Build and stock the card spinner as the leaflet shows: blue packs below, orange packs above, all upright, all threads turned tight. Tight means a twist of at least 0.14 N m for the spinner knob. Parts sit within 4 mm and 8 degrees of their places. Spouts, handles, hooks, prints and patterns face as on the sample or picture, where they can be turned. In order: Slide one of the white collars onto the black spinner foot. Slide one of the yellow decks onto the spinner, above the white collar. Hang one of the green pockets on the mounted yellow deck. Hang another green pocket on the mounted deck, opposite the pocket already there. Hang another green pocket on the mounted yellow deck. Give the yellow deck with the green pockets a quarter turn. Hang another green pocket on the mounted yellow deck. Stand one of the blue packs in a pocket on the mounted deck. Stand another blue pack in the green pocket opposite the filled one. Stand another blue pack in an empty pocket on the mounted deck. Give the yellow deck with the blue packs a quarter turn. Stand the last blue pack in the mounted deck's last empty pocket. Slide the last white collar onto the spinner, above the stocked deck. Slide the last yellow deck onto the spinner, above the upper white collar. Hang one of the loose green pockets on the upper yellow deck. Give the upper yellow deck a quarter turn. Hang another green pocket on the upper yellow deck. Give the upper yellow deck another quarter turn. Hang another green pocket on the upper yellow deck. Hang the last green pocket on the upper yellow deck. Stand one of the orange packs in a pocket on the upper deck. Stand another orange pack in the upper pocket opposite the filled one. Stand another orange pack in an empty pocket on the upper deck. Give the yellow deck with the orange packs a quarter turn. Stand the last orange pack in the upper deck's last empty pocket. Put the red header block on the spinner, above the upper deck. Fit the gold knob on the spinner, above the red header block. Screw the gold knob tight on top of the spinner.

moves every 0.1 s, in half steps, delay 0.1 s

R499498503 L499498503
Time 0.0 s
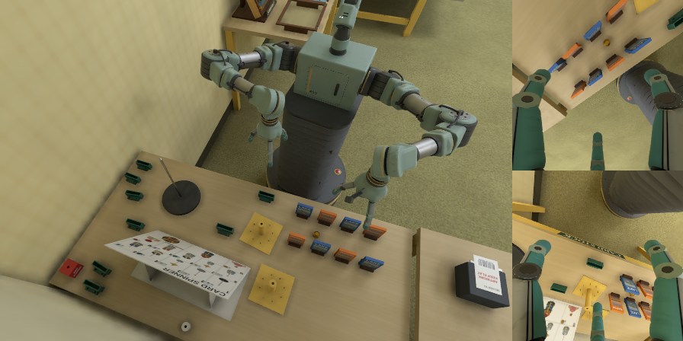C558 R508711409500600500589500454142t500418647i571541647m429541647e458652459 L580698342500600500411500546142t500582647i571459647m429459647e640648378

R501494502 L499492503
R501482502e501486497 L499480503e493486499
R502464504e501468497 L502464504e495468498
R500446504e501452497 L502446504e495452498
R500436504e502444499 L502436504e493444499
R499436503e502444499 L500434504e491444499
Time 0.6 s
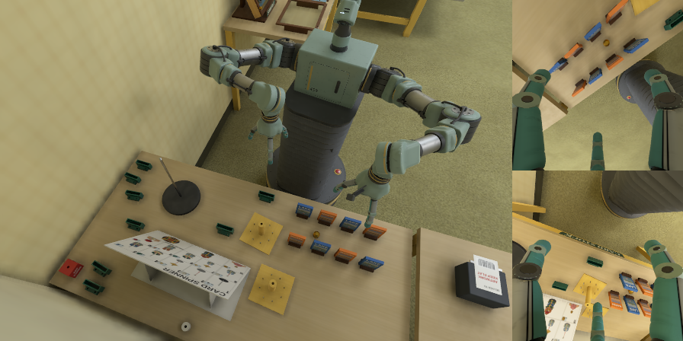C558 R508705409500600500589500454142t500418647i571541647m429541647e458647460 L580693342500600500411500546142t500582647i571459647m429459647e640643379

R501440502e504446498 L499440503e491446499
R501450502e501454497 L499450503e492452497
R501450502e501454497 L499450503e492454497
R501450502e501454497 L499450503e492454497
R499456503e498458496 L502454504e494458496
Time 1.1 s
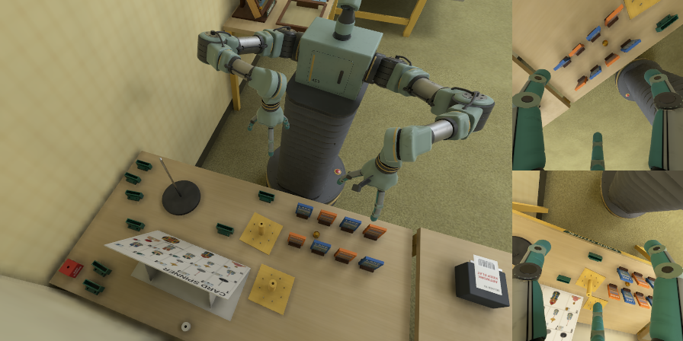C558 R508692409500600500589500454142t500418647i571541647m429541647e459634460 L580680342500600500411500546142t500582647i571459647m429459647e640631379

R499470503e498470496 L502470504e496468495
hold
hold
hold
hold
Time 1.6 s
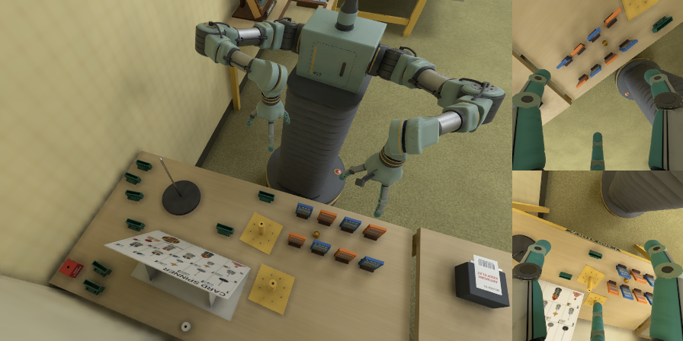C558 R508687409500600500589500454142t500418647i571541647m429541647e458628459 L580675342500600500411500546142t500582647i571459647m429459647e640624378

R502496504
hold
R501498519504494500500 L503504503500496500500t500492500i493504500m507504500
R504500546516484502500 L511520500500490500500t500488500i489506500m511506500
R503502570525476503500 L523542493501482497500t500489500i490506500m510506500
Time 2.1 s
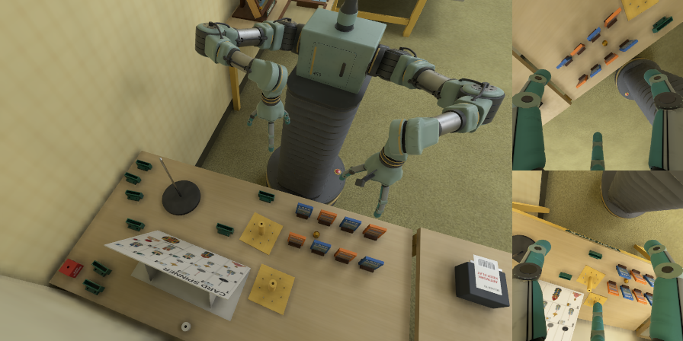C558 R508687410500600501589500455142t500418647i571541647m429541647e458628459 L580674342500600500411500545142t500580647i569460647m431460647e640624379

R505504580529474503500 L537562485501472497500t500492500i491505500m509505500
R505508585532472500500 L548578476501464497500t500494500i490506500m510506500
R506512588534472499500 L557590470501460497500t500495500i490506500m510506500
R502524590534472494500 L559588469500460496500t500494500i491505500m509505500
R501542591532474489500 L555580471500462496500t500493500i490506500m510506500
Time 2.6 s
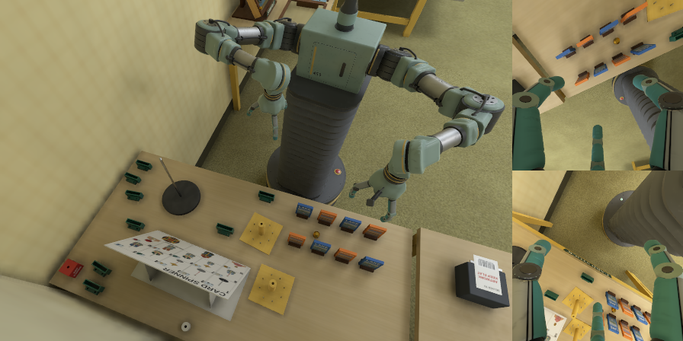C558 R509689428497597523596509475142t500418647i571541647m429541647e458627461 L589689338502600502403501525107t500565647i552470647m448470647e646634377

R495568582527480482500 L548570474500466496500t500492500i490506500m510506500
R490592571519486479500 L542568476498468496500t500492500i490506500m510506500
R487610553512494478500 L534554482498474496500t500492500i490506500m510506500
R486618538505502476500 L520530492t500491500i490506500m510506500
R484622524501508476500 Lt500492500i489506500m511506500
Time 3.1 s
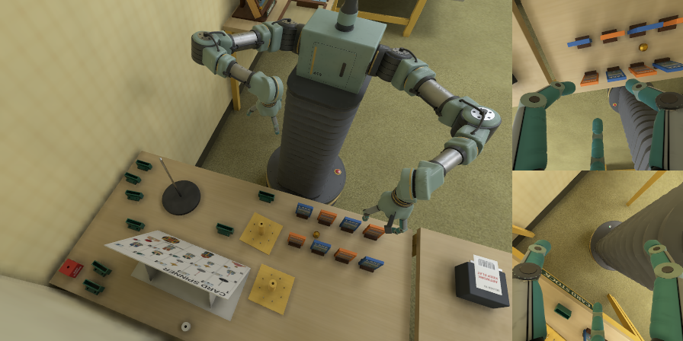C558 R508705445504591541600500491142t500418647i571541647m429541647e451641464 L600707331504600503400504498078t500553647i538478647m462478647e651644376

R483624518498510475500 Lt500489500i495503500m505503500
R483624511497512477500 Lt500488500i495503500m505503500
R483622505495514478500 Lt500488500
R483620501493516479500 Lt500497499i494504498m506504498
R483622501493516479500 Lt500491497i487508495m513508495
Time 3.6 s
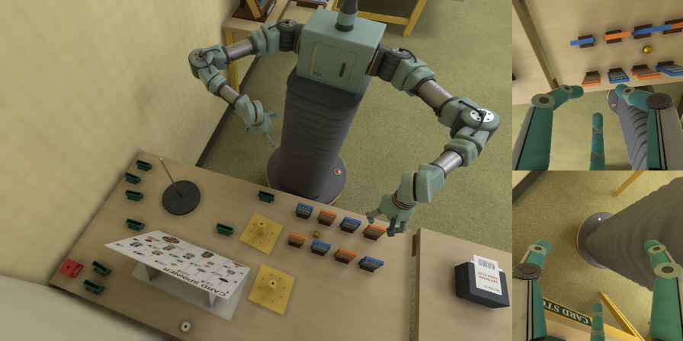C558 R505737449527588539596479482142t500418647i571541647m429541647e443667477 L601708331505600503400505495049t500535647i527484647m473484647e651644376

R486622503493516479500 Lt500497499i497501499m503501499
R487622510493516479500e504578537 Lt500492499i495503499m505503499
R488622518494518481500e507574538 Lt500502501i505497502m495497502
R492624527495520483500e510574541 Lt500501501i506496502m494496502
R496624536496520484500
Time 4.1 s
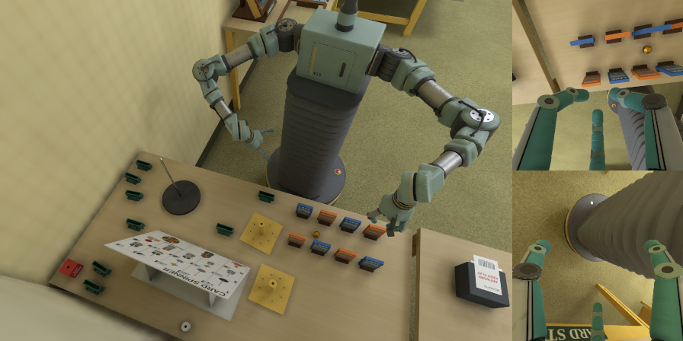C558 R502765450546583531588462471142t500418647i571541647m429541647e444685487 L601708331505600503400505496037t500530646i522488645m478488645e651644376

R498624548495520487500
R500620558496520491500
R505616569497520493500
R509610581498520494500
R511604591497520497500
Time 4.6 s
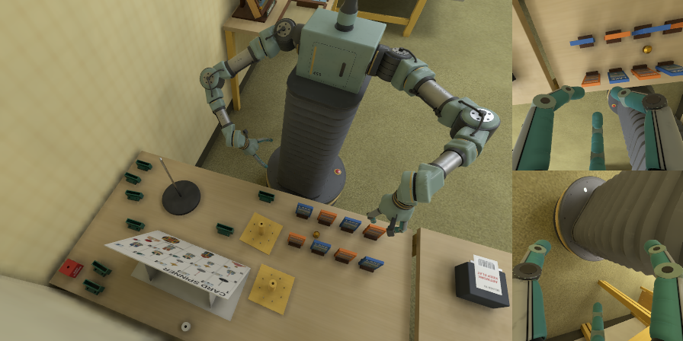C558 R502794462558579521579454459142t500418647i571541647m429541647e448702500 L601708331505600503400505496045t500531646i526484647m474485647e651644376

R515596600498520501500
R517590605499522503500
R522582610500522504500
R521576615499520507500
R522572616499520509500
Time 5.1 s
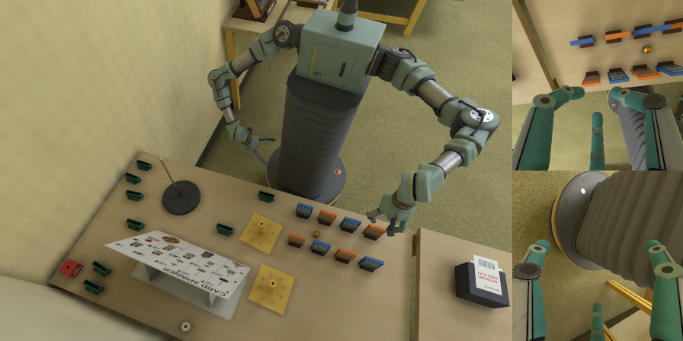C558 R506815485560579511571454447142t500418647i571541647m429541647e454712516 L601708331505600503400505496045t500531646i526484647m474484647e651644376

R523570618499520507500
R526568621499520507500
R526566621499518509500
R526564621499518509500
R526562621497520510500
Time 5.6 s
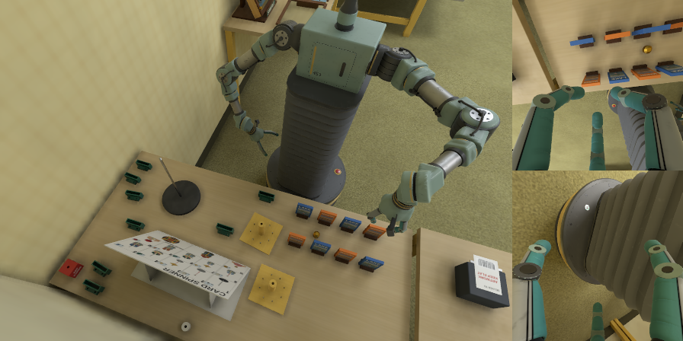C558 R511832512556583502565458437142t500418647i571541647m429541647e463719533 L601708331505600503400505496045t500531646i526484647m474484647e651645376

R527562623497520508500
R527562623497520508500
R527564623499520507500
R525564624499520507500
R522550601499516507500
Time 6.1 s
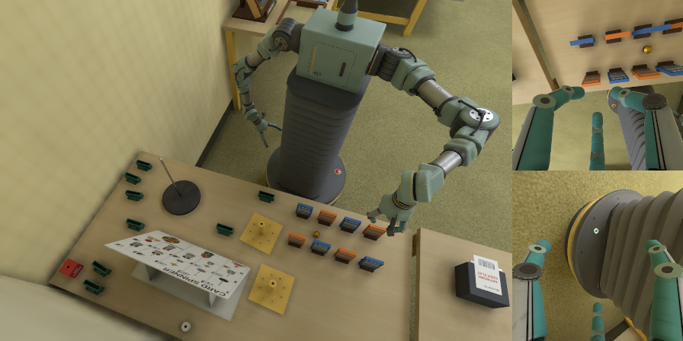C558 R517847539551586492556460427142t500418647i571541647m429541647e486728553 L601708331505600503400505496045t500531646i526484647m474484647e651645376

R514526559
R502508521
hold
hold
hold
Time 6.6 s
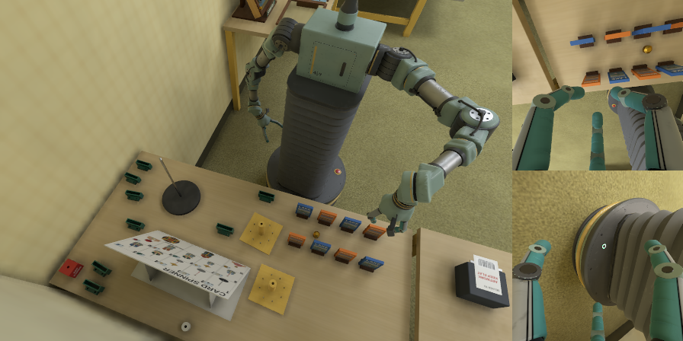C558 R519852550548587489553461425142t500418647i571541647m429541647e494731555 L601708331505600503400505496045t500531646i526484647m474484647e651645376

hold
hold
L502494504
L502494504
L502494504
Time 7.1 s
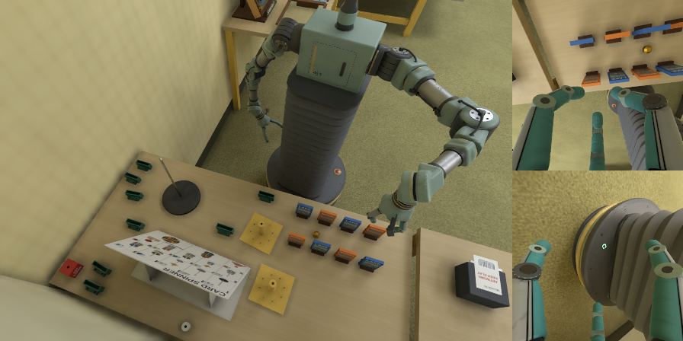C558 R519852550548587489553461425142t500418647i571541647m429541647e494731555 L601708331505600503400505496045t500531646i526484647m474484647e651645376

hold
hold
hold
B503499496
B509496488
B517491478
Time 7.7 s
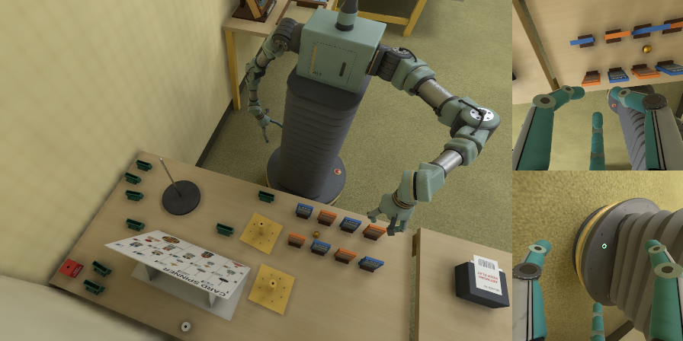C558 R519852550548587489553461425142t500418647i571541647m429541647e494731555 L600708331505600503400505496045t500531646i526484647m474484647e650644376

B525487468
B533483458
R498500501 B540479449
B545475441
B550472435
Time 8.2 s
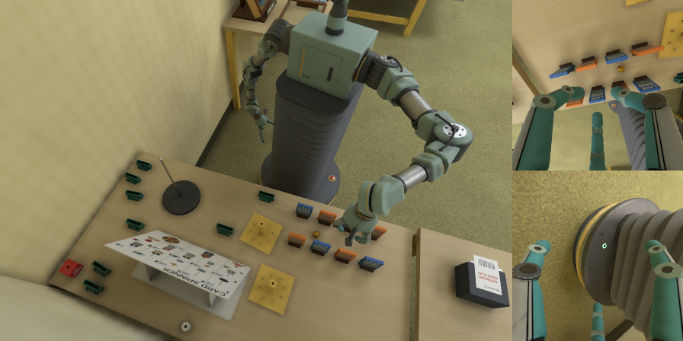C558 R512852548546587482542461418142t500418647i571541647m429541647e487731557 L561708320505600502401505510045t500531646i526484647m474484647e611644354

B554470429
B557468425
B559466421
B561465419
B562465419
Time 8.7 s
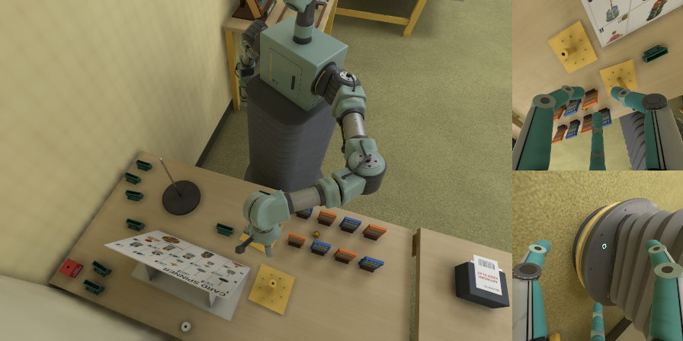C558 R501852547540587472521461410142t500418647i571541647m429541647e480731562 L495708314505600501406505533045t500531646i526484647m474484647e558644337

B561466420
B559467422
B556468426
B552470431
B547473437
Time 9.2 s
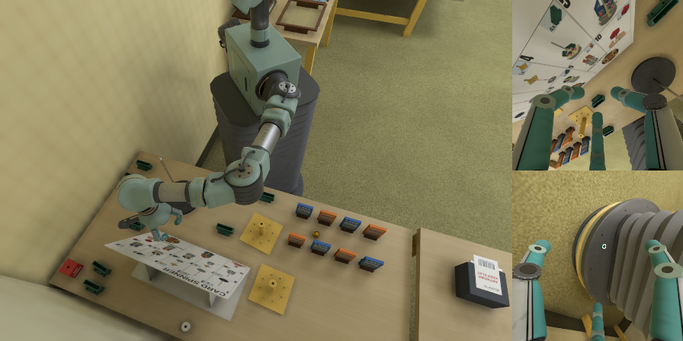C558 R487852550531587462495461408142t500418647i571541647m429541647e471731570 L416708328506600499419505559045t500531646i526484647m474484647e483644332

B542477444
B537481452
B530485462
B522489471
B514493482
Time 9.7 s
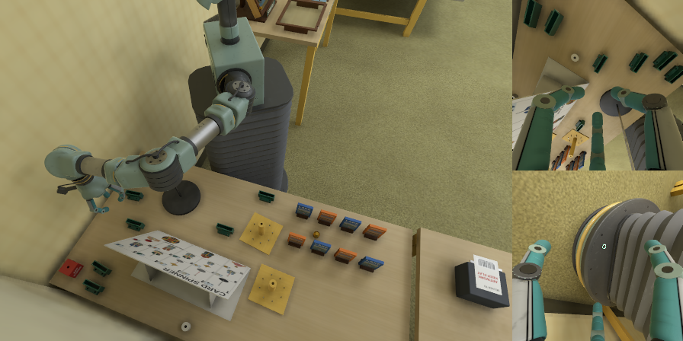C558 R478852555523587456477461411142t500418647i571541647m429541647e467731578 L364708352506600498432505574045t500531646i526484647m474484647e429644343

B507497491
hold
hold
hold
hold
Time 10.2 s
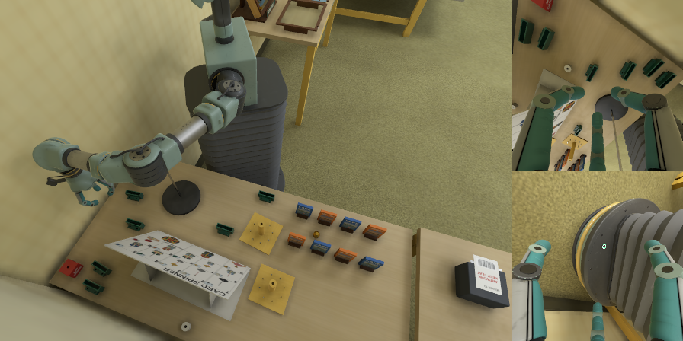C558 R478852556521587456475461411142t500418647i571541647m429541647e466731578 L359707355505600498434505575045t500531646i526484647m474484647e425644344

hold
hold
hold
hold
hold
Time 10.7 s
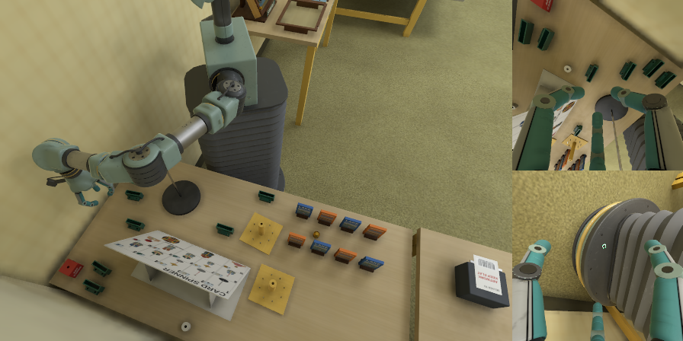C558 R478852556521587456475461411142t500418647i571541647m429541647e466731578 L358708355505600498434505575045t500531646i526484647m474484647e425644344

hold
hold
L505528483500488500500
L510556465499476498500
L520578445497466497500
L527580437497462497500
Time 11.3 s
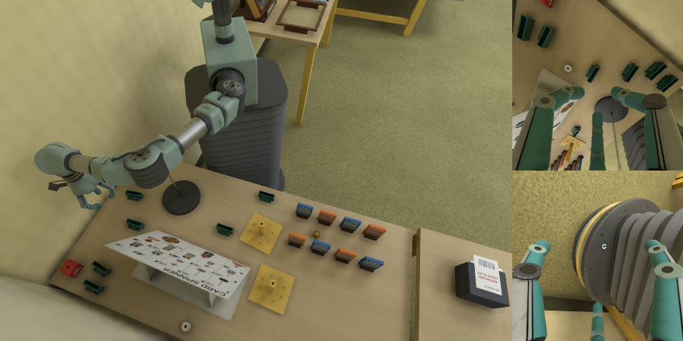C558 R478852556521587456475461411142t500418647i571541647m429541647e466731578 L359714352506600498428506569045t500531646i526484647m474484647e425649343

L534586427496458499500
L536592421494456498500
L534592420494458498500
L528590427494464498500
L515584440496474499500
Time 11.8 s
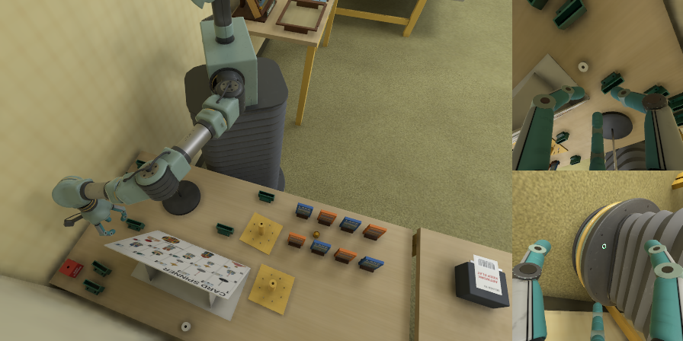C558 R478852556521587456475461411142t500418647i571541647m429541647e466731578 L366735334509600497409509541045t500531646i526484647m474484647e429661340

L507578454498484499500
L500566473
L500558485
L501544496
L502532501
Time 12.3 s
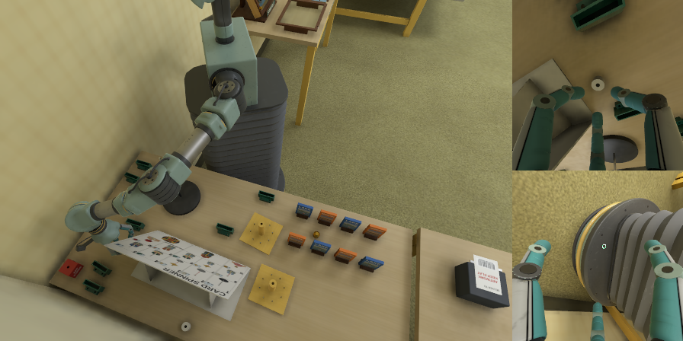C558 R478852556521587456475461411142t500418647i571541647m429541647e466731578 L367752326510599497406511532045t500531646i526484647m474484647e426670344

L502516501
L502504501
hold
hold
hold
hold
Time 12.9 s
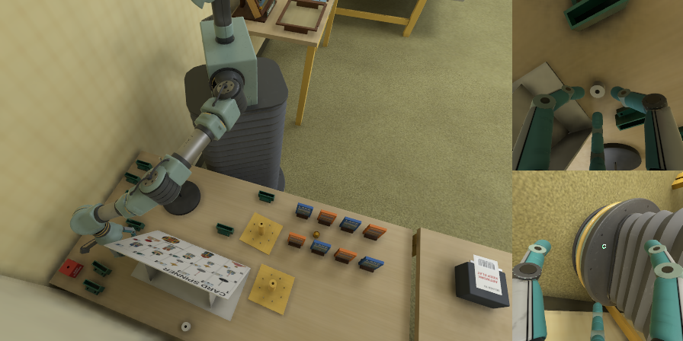C558 R478852556521587456475461411142t500418647i571541647m429541647e466731578 L367756326510599497406510532045t500531646i526484647m474484647e425672344

L499496502
hold
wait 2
L506510502498500499500
L508522500
L508534500
